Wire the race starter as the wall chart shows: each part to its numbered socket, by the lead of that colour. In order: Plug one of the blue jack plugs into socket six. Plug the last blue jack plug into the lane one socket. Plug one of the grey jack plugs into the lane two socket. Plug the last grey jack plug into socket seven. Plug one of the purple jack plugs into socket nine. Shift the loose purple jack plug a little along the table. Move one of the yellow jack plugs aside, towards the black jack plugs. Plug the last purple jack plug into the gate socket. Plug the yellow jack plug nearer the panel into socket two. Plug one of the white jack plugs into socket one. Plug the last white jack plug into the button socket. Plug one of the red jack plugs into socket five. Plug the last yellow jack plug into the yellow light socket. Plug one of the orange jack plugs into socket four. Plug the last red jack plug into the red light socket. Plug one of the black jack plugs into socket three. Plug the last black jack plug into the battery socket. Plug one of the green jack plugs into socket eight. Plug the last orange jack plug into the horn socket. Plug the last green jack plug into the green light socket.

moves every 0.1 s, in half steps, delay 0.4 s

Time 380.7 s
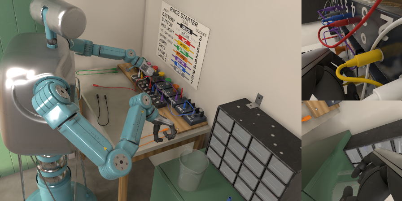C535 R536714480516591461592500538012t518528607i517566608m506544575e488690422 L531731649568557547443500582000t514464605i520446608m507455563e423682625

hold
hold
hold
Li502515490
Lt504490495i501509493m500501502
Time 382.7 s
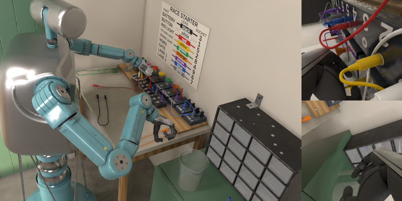C535 R536714480516591461592500538012t518528607i517566608m506544575e488690422 L529730648568556547443500582012t518472607i517434608m506456574e419680626

L492450469496488505500
L489458462494486506500
L485466455493482504500
L484470453493480504500
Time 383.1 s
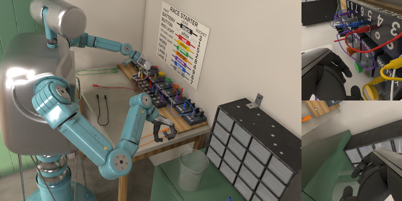C535 R536714480516591461592500538012t518528607i517566608m506544575e488690422 L526718645566557549442499581012t518472607i517434608m507456574e413670632

L485470455494482506500
L481464438493478507500
L475456414490470507500
L468448399490466507500
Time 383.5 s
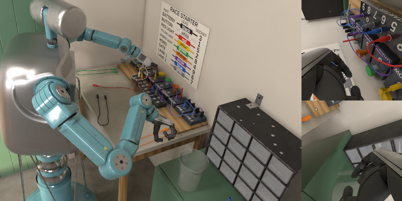C535 R536714480516591461592500538012t518528607i517566608m506544575e488690422 L523709637559561553433499575012t518472607i517434608m507456574e410663635

L465450394488464508500
L465454391488464508500
L465456391487466506500e593534463
L465456391487466506500
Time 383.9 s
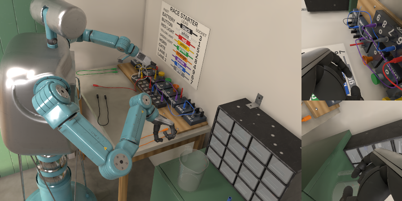C535 R536714480516591461592500538012t518528607i517566608m506544575e488690422 L518701623546566559421499562012t518472607i517434608m507456574e411665634

L464458390487466506500
L468466404487472506500
L478476426492480505500e584458464
L483484442493484504500e567390500
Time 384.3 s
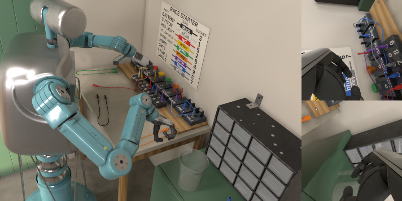C535 R536714480516591461592500538012t518528607i517566608m506544575e488690422 L510691600527573562408500540012t518472607i517434608m507456574e425672629

L483484452495484503500e556364502
L481484448493484504500e552366485
L477478432489480505500e558362457
L473474418488474503500e561364429
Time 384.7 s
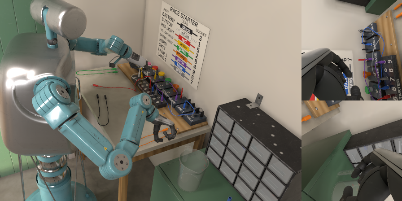C535 R536714480516591461592500538012t518528607i517566608m506544575e488690422 L503683580512579560402500520012t518472607i517434608m507456574e447673617

L469472413488470500500e554376410
Re498500501 L467472412487470499500e540400404
L472480428488478500500e525430422
L483490452e511454447
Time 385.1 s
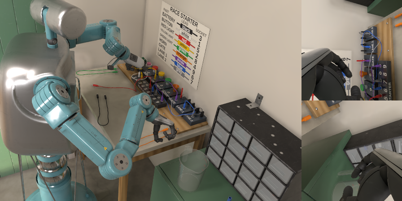C535 R536714480516591461592500538012t518528607i517566608m506544575e488690422 L498680568504582557400499507012t518472607i517434608m507456574e459643614

L492496477e502472470
L497500492
hold
L500500500
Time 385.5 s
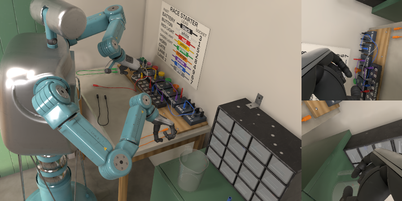C535 R536714480516591461592500538012t518528607i517566608m506544575e487690422 L491674550493586551401500488012t518472607i517434608m507456574e469622595

hold
B500500503
B500501510
B499502518
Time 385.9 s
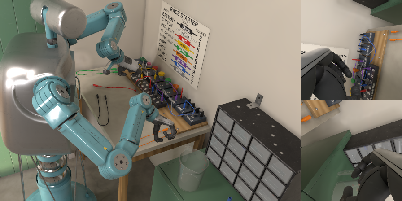C535 R536714480516591461592500538012t518528607i517566608m506544575e487690422 L490674547492586550401499487012t518472607i517434608m507456574e469618591

B498503527
B498503536
B498504544
B497505550
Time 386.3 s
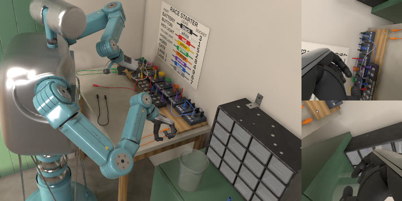C535 R537714483517591461592500540012t518528607i517566608m506544575e488690423 L489674549491586550401499485012t518472607i517434608m507456574e468618592

B497505556
B497505563
B496506568
B496507572
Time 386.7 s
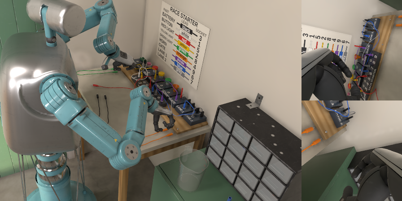C535 R536714501522591464586500551012t518528607i517566608m506544575e495690434 L481674560485586548404499473012t518472607i517434608m507456574e456618600

B496507575
B496507577
B495507578
B495507579
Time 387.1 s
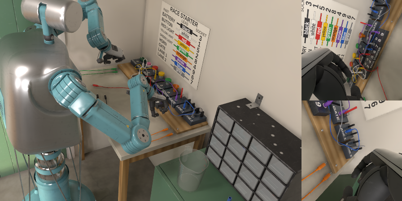C535 R531714529528591469574500567012t518528607i517566608m506544575e504690455 L465674576476586544411499454012t518472607i517434608m507456574e434618610

B496507579
B496506577
B496506574
B496506570
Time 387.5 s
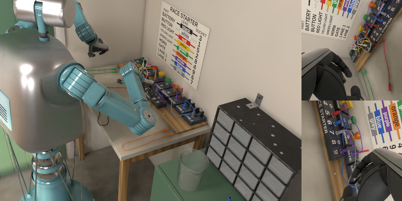C535 R517714562535591476556500583012t518528607i517566608m506544575e508690483 L442674592466586537425499434012t518472607i517434608m507456574e404618617

B496506566
B497506561
B497505555
B497504548
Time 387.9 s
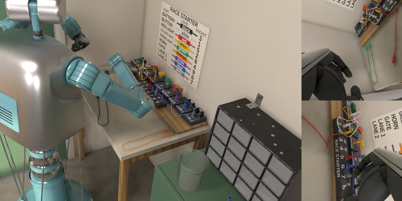C535 R497714590540591485535500594012t518528607i517566608m506544575e507690511 L416674601458586528442499418012t518472607i517434608m507456574e373618616

B498504541
B499503533
B499502525
B499502517
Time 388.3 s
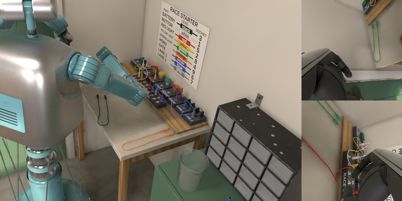C535 R476714607542591493517500599012t518528607i517566608m506544575e500690533 L395674603454586520458499409012t518472607i517434608m507456574e349618610

B499501508
hold
hold
hold
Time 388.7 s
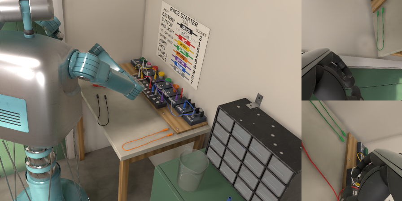C535 R465714615542591497508500600012t518528607i517566608m506544575e495690545 L385674603452586516467499406012t518472607i517434608m507456574e336618605

hold
R508500487501504502500
R521500474501510504500
R536502460500528512500
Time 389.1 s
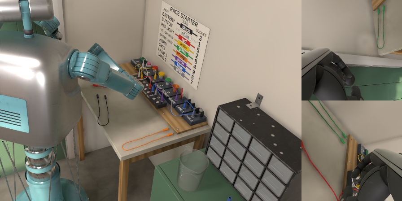C535 R464714615542591497507500600012t518528607i517566608m506544575e494690546 L384674603452586515468499405012t518472607i517434608m507456574e334618604

R545502449503548519500
R551504443508558523500
R555504438510562522500
R557504434511562521500e524506441
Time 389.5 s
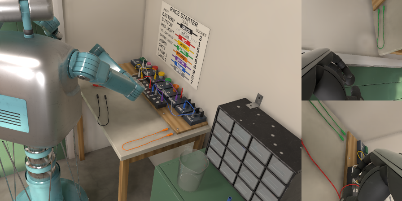C535 R467714611540592495513500599012t518528607i517566608m506544575e496691543 L384674603452586515468499405012t518472607i517434608m507456574e334618604

R557506434514562522500e546478439
R557508434518562520500e557462437
R559508433520564516500e548466431
R556508432520564513500e535476425
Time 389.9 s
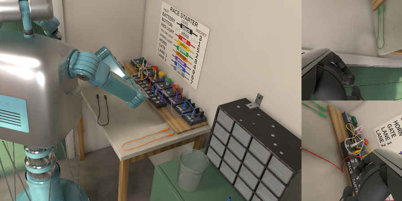C535 R477715598519597489553499585012t518528607i517566608m506544575e499694533 L384674603452586515468499405012t518472607i517434608m507456574e334618604

R555508431522562512500e521484419
R555512431524562508500e515486416
R555514431525562505500
R553514432525562503500
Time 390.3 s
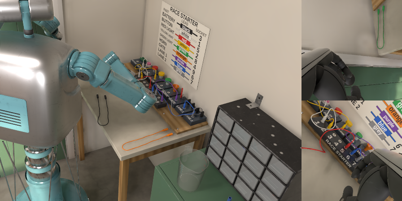C535 R489717584502600498586499551012t518528607i517566608m506544575e510688519 L384674603452586515468499405012t518472607i517434608m507456574e334618604

R552516433525562498500
R552520433524564496500
R552522433524564494500
R552526433524564489500e473510444
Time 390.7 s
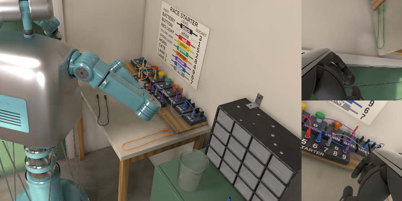C535 R501719570499599517600500507012t518528607i517566608m506544575e514684500 L384674603452586515468499405012t518472607i517434608m507456574e334618604

R553530435522564486500
R553534439521562484500
R553542442520560482500e438556467
R550552448513552484500e419572474
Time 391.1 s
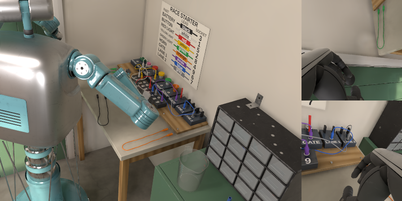C535 R513723556513593533592501461012t518528607i517566608m506544575e511683485 L384674603452586515468499405012t518472607i517434608m507456574e334618604

R545560459508540487500e416570485
R531554478505522492500e433552496
R516542492e452534500
R506522501e475518502
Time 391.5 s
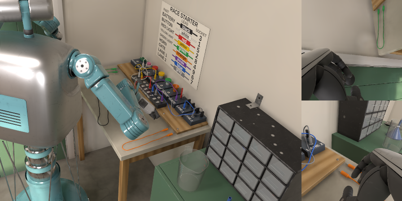C535 R526731543539585535566501425012t518528607i517566608m506544575e502690475 L384674603452586515468499405012t518472607i517434608m507456574e334618604

R501508502
R498502501
hold
hold
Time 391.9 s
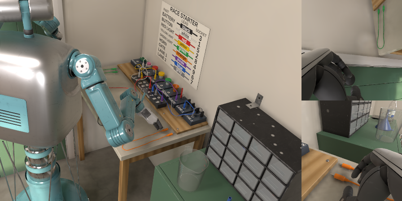C535 R532741538548582531555500416012t518528607i517566608m506544575e487701473 L384674603452586515468499405012t518472607i517434608m507456574e334618604

hold
R500484500t499494500i499505500e491506501
R500464500t499489501i499511500e481512500
R497434495t498487503i498513503e472518504
R496418486t498490502e464524507
R495448470501504497500e453520494
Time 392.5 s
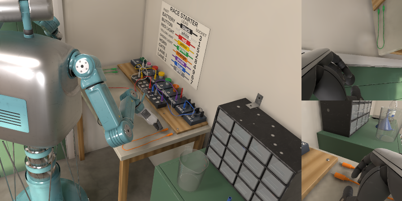C535 R532741539548582532555500416012t518528607i517566608m506544575e486702474 L384674603452586515468499405012t518472607i517434608m507456574e334618604

R497496459502506496500i500501500e445512478
R505546471502506496500
R511574491
R510566501
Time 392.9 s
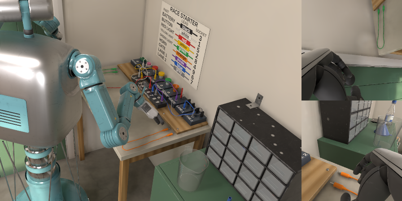C535 R531728537547582532555500417031t516515609i515579610m506544575e481705474 L384674603452586515468499405012t518472607i517434608m507456574e334618604

R507542503
R504520502
hold
R500500500
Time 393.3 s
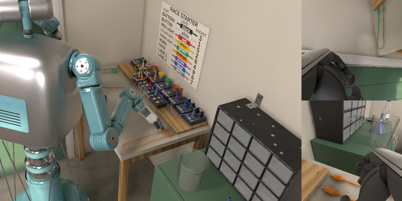C535 R532735532550581531552500415034t515513609i515580610m506544575e471708471 L384674603452586515468499405012t518472607i517434608m507456574e334618604

hold
Re508496497
R503500508
R508500516
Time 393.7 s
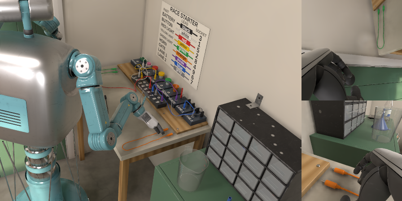C535 R533741532550581531552500415034t515513609i515580610m506544575e470708472 L384674603452586515468499405012t518472607i517434608m507456574e334618604

R512500526
R515502531
R517508534
R516514532
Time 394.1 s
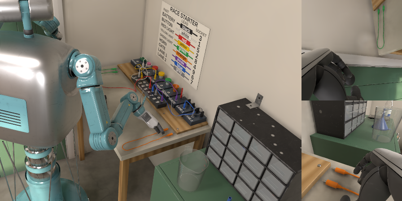C535 R534741533550581531552500415034t515513609i515580610m506544575e471708472 L384674603452586515468499405012t518472607i517434608m507456574e334618604

R511518524
R506522517
R504520509e504500507
R501514502
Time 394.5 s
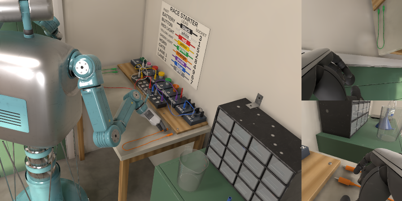C535 R537742540550581531552500415034t515513609i515580610m506544575e474710478 L384674603452586515468499405012t518472607i517434608m507456574e334618604

R503506493
R507502488
R511500483
R511500481
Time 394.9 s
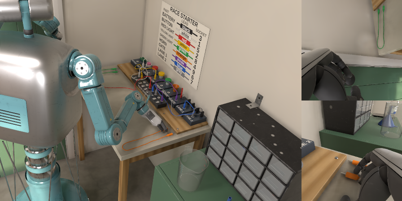C535 R538746543551581531552500415034t515513609i515580610m506544575e475712483 L384674603452586515468499405012t518472607i517434608m507456574e334618604

R511500483
R508500487
hold
R501502497
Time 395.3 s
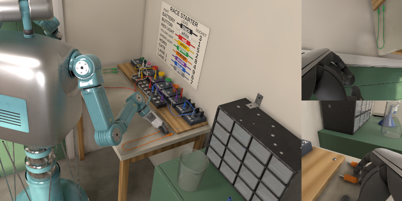C535 R540747540550581531552500415034t515513609i515580610m506544575e475711481 L384674603452586515468499405012t518472607i517434608m507456574e334618604

Ri499501500
hold
hold
hold
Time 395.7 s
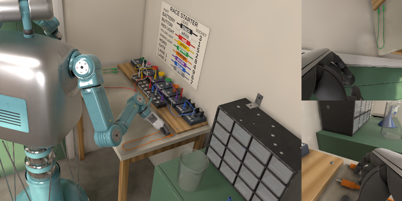C535 R541746538551581531552500415034t515513609i516580610m506544575e475710479 L384674603452586515468499405012t518472607i517434608m507456574e334618604

hold
hold
hold
R500502500t501506498i501495498
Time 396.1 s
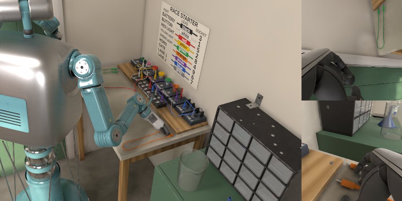C535 R541746538551581531552500415034t515513609i515581610m506544575e475710478 L384674603452586515468499405012t518472607i517434608m507456574e334618604

R501500502500498500500t502512498i502489498
R503502501t502512498i502488498
R503502501500498500500t501508499i501494499
R502504499i500497499
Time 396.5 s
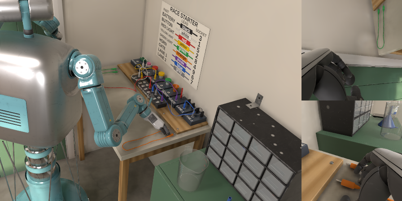C535 R541746538551581531552500415034t515513609i515581610m506544575e475710478 L384674603452586515468499405012t518472607i517434608m507456574e334618604

R502506499t499496499i500498499m500500499
Rt500500498i501494498m500500497
R500506500t500505498i501491497
R501508502t501507498i501492497m500500497
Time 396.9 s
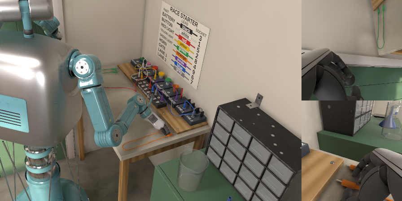C535 R542747538550581531553500415016t517526607i517569608m506544575e475710478 L384674603452586515468499405012t518472607i517434608m507456574e334618604

R500508500t501507499i501494499m500500497
R500506500t501499502i499506503m500500502
Rt500497502m500499503
Rt500496502
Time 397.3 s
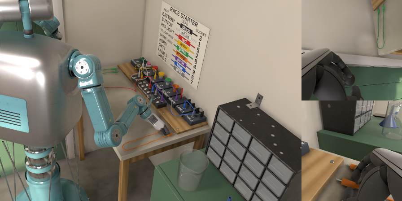C535 R542748538550581531553500415010t517528605i518561605m506544572e475710478 L384674603452586515468499405012t518472607i517434608m507456574e334618604

Rt499503501i500496501m500500502
Ri500496501
Ri500496500
R500504500t500503500i501495500
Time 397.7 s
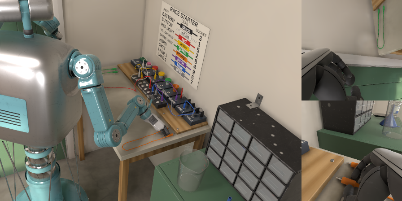C535 R542748538550581531553500415009t518530606i518564607m506543573e475710478 L384674603452586515468499405012t518472607i517434608m507456574e334618604

hold
Rt500502500i501495500
Rt500499499i500499499
Rt500503498i500497498m500500498
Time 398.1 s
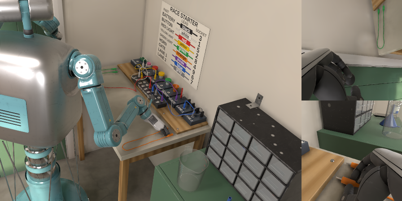C535 R542748538550581531553500415005t518533606i518561608m507543574e475710478 L384674603452586515468499405012t518472607i517434608m507456574e334618604

Rt500507496i501494496m500500497
Rt500508496i501493496m500500497
Rt500508497i501492497m500500497
Rm500500497
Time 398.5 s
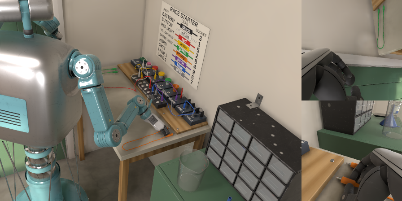C535 R542748538550581531553500415002t518533606i519557607m507543574e475710478 L384674603452586515468499405012t518472607i517434608m507456574e334618604

Rm500500497
Rm500500497
hold
R498498501t501508496i502492496m500500497
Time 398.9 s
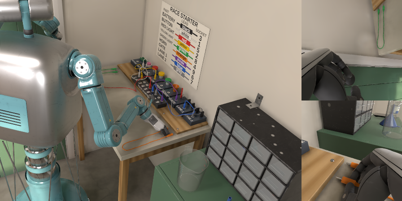C535 R542749538550581531553500415000t518535605i519556607m507543570e475710478 L384674603452586515468499405012t518472607i517434608m507456574e334618604

R498490501
R496474505t501507497i502493496m500500497e511496498
R493454512t500504498i500496498m500501498
R488442525494490506500t500503499i499497498
R482438538488472518500m500501499
